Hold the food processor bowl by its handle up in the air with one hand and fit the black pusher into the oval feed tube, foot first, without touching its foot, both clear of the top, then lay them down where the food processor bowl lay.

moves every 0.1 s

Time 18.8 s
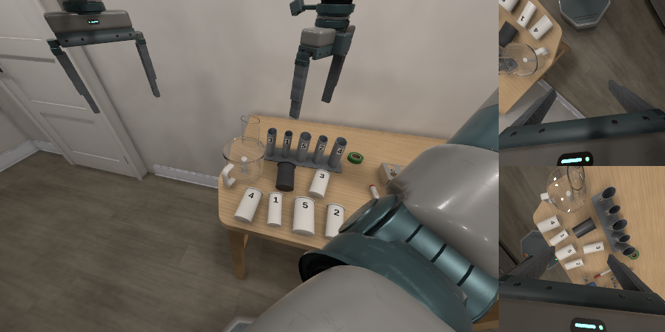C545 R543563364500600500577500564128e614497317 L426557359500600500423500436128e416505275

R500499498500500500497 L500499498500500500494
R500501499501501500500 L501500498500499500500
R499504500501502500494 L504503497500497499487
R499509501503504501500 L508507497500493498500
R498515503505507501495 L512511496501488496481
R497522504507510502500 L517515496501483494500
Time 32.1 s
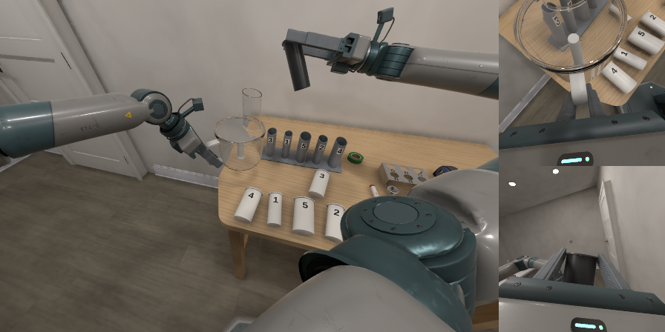C545 R523527385403483516509536593076e641535304 L475611363543587526551501414022e394542279

R473475487511483516500 L495489497501506498500
R472482486511482515500 L495489498501506498500
R471487485511482515500 L496490498501505499500
R470492485512482515500 L498492498
R469496485512483516500 L499494497501502499500
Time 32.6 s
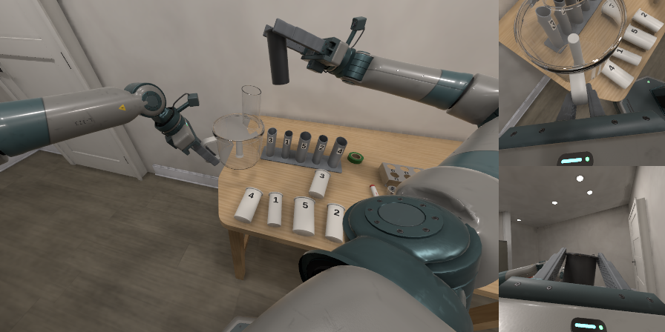C545 R512521380408463488479520596076e634549324 L473608363544587523545501410022e393543278

R468499485511483515500
R469500486510484514500 L499496498501501498500
R473500487509486512500
R479500489507489510500
R486500492505493507500
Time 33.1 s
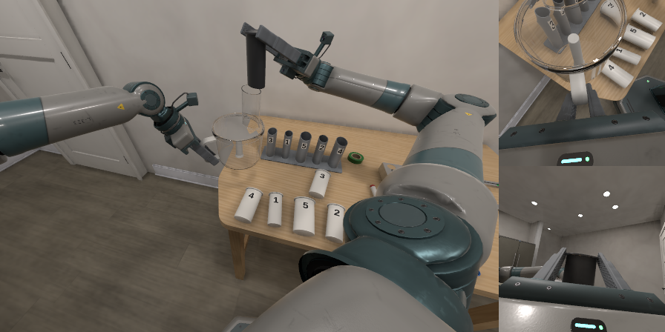C545 R502521375420451465459502591076e620560342 L473608362545587522544501410022e393543278

R492500494503496504500
hold
hold
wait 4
R499498497
hold
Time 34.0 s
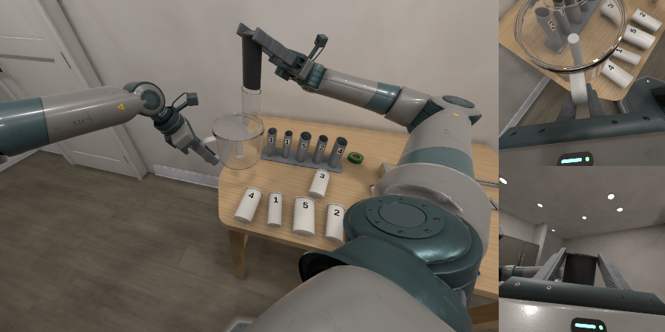C545 R500522375422450462457500590076e617562345 L473608362545587522544501410022e393543278

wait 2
R500499498
R500500498501500500500
R500501498
R500502498
R500503498501500500500
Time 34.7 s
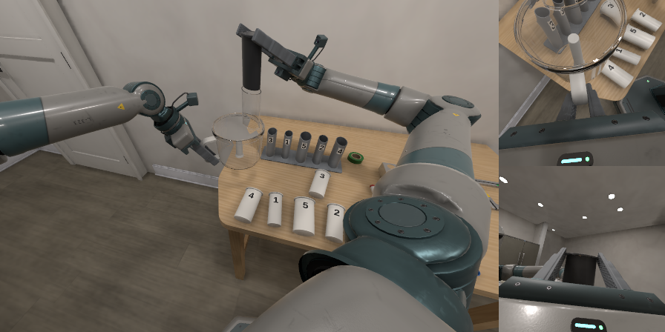C545 R500522375422450462457499590076e617562345 L473608362545587522544501410022e393543278

R500504498
R500505498
R500506498
R499506498
R499505498
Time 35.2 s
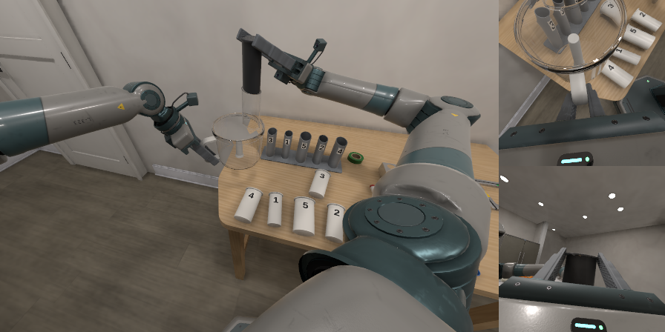C545 R500525375422450462457498590076e617562345 L473608362545587522544501410022e393543278

hold
hold
hold
hold
R500503498
R500509498
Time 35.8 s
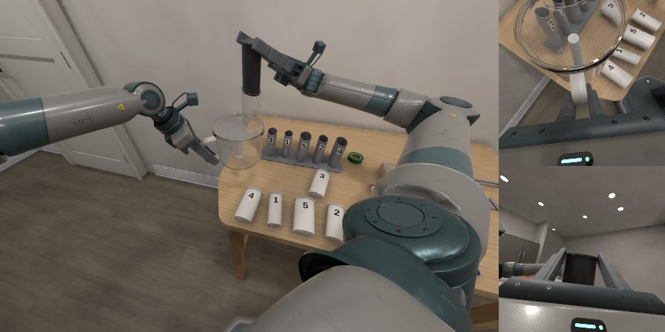C545 R500526375422450462457498590076e617563345 L473608362545587522544501410022e393543278

R500518498
R500526498
R500535498
R500542498
R500545498
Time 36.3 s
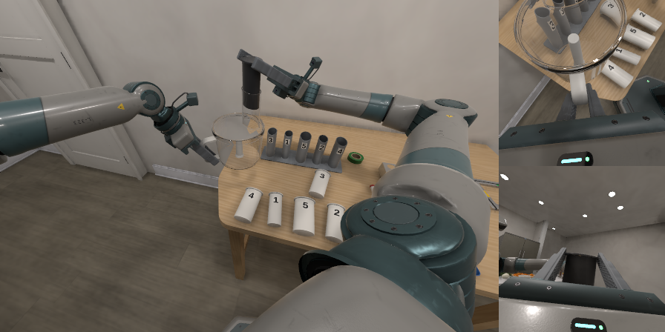C545 R500537375422450462457499590076e617564345 L473608362545587522544501410022e393543278

R500544498
R500537498
R500528497
R500518497
R499511497
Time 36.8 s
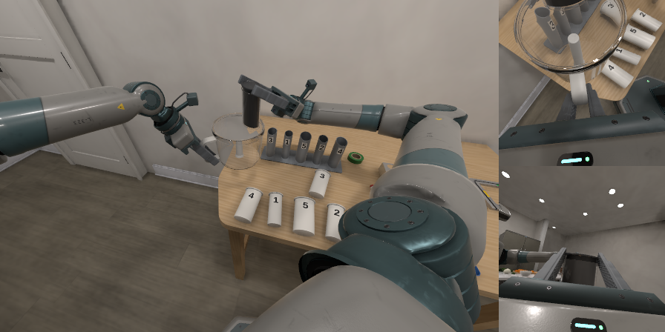C545 R500552375422450462457499590076e615567346 L473608362545587522544501410022e393543278

R499505498
hold
hold
R500499498
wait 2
R500499498500501500525
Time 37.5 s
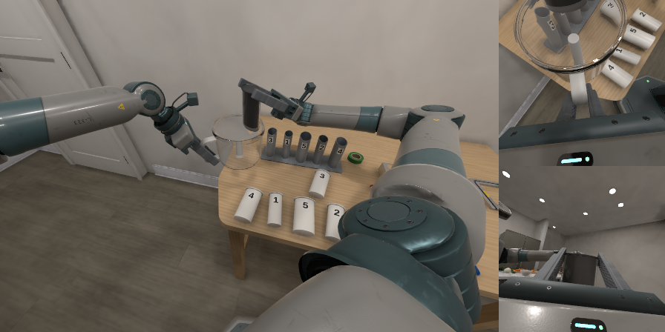C545 R500553375422450462457498590076e615568346 L473608362545587522544501410022e393543278

hold
hold
hold
R502497499
R505494500 L501498499
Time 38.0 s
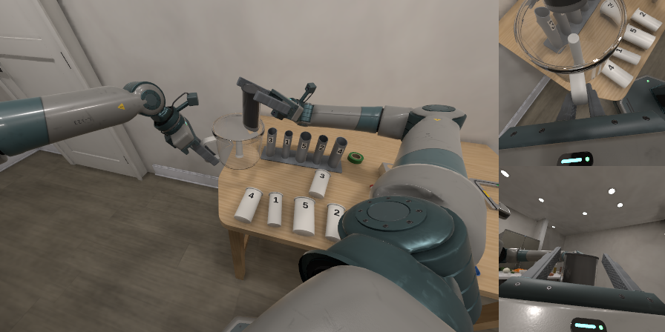C545 R500553375422450462457499590101e615568346 L473608362545587522544501410022e393543278

R511488503 L501500499501499498500
R519482507 L503502499501497497500
R528477512 L505503500501493497500
R536474516 L509505501501489498500
R542474518 L512510502501484498500e511488506
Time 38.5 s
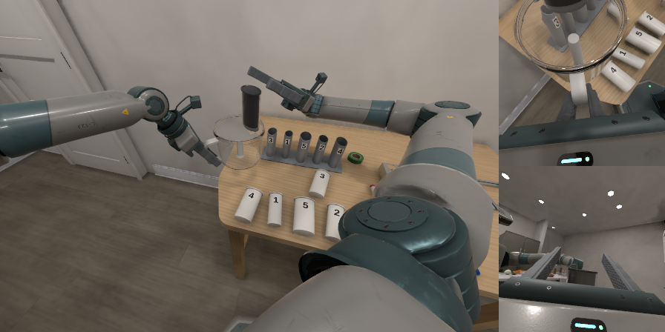C545 R510546380422450462457499590101e618564343 L475610363543586526551500414022e394542278

R546476520 L515516503501481498500e516484508
R545479520 L516526503501479498500e520489511
R540482518 L517538504501478498500e524496514
R531486514 L517547503501480498500e528503517
R522490509 L516551504502482498500e529509518
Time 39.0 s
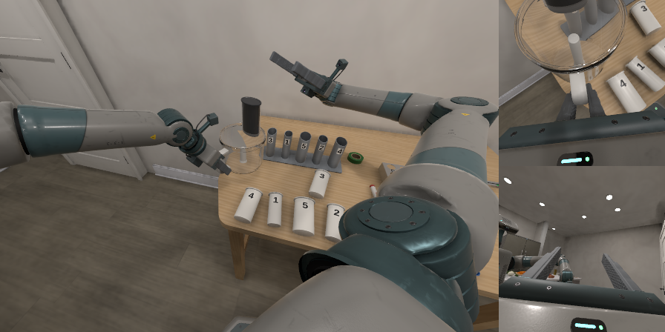C545 R525539388422450462457499590101e621561340 L481625366534587537575499433022e402537282

R513493504 L513548502502486498500e527513517
L510541501502489498500e521516514
L506531500502492498500e517515512
L504521500e512513509
L502512500e507511506
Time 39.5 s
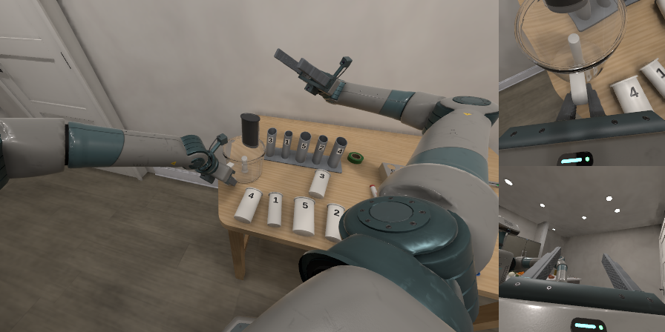C545 R528538389422450462457498590101e622560340 L485640366529586541583499444022e410541287

R500499498 L501506499502499499500e505510505
Le502507503
L500501498
hold
hold
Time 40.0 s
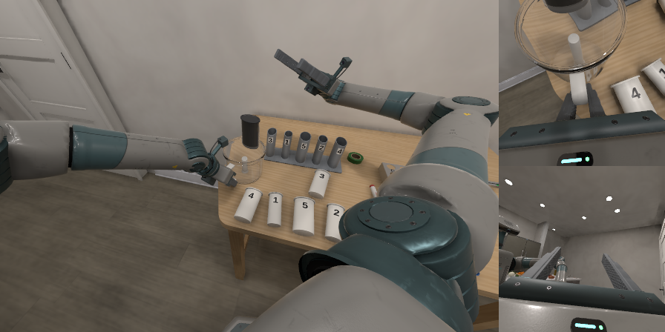C545 R528538389422450462457498590101e622560340 L485641367529586543583500445022e411541287

hold
L500502499499500501534
hold
hold
L500499498
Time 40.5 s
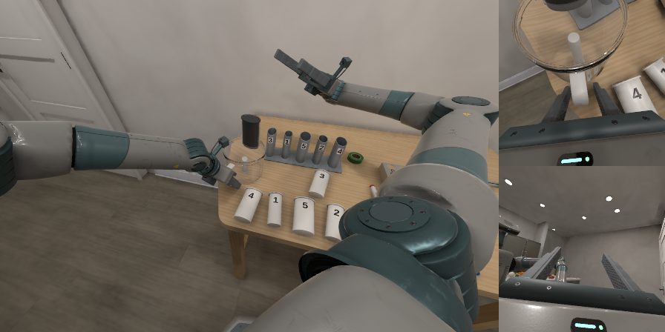C545 R528539389422450462457499590101e622560340 L485641367528586542583500445056e411542287

L499494495
L496486492
L492475487
L488463481
L486454476
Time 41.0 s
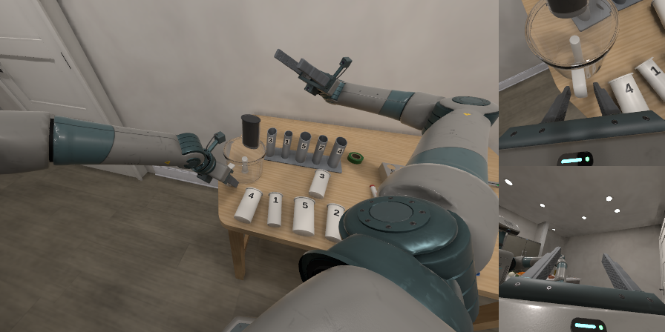C545 R528539389422450462457498590101e622560340 L482634363528586542583500445056e408537285

L484448474
L484446474
L484443475
L486442476e482464473
L488443479e485466474
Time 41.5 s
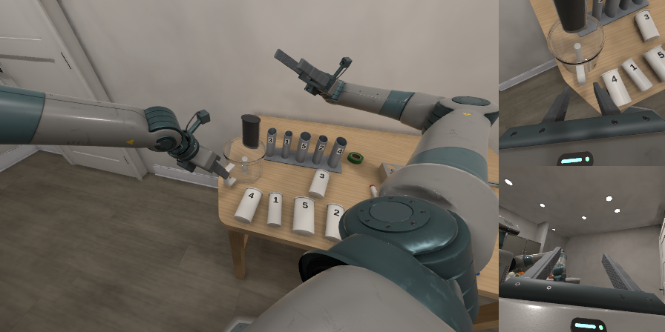C545 R528538389422450462457498590101e622560340 L476612354528586542583500445056e399521275

L492452484
L495468490
L498483494
hold
hold
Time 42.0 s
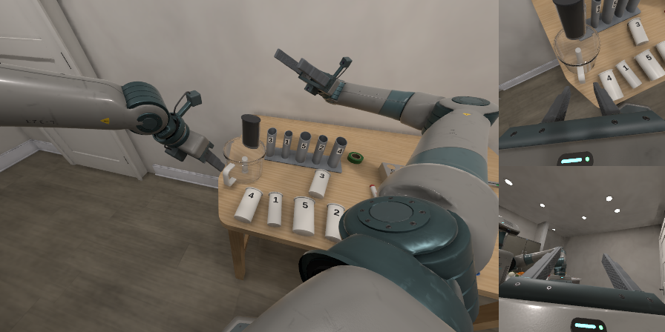C545 R528538389422450462457498590101e622560340 L475602351528586542583500445056e396514269

hold
hold
hold
hold
hold
